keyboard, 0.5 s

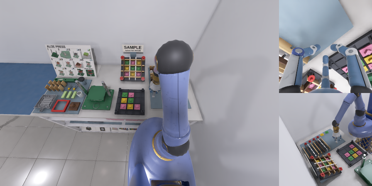R 121 659 427, 0 100 0, -95 0 -30, 33, tips 0 -24 147, 21 12 147, -21 13 147. Base. Head 1 57. Camera 735, 0 84 54, 100 0 0

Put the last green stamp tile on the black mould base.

> d117 s10 e3
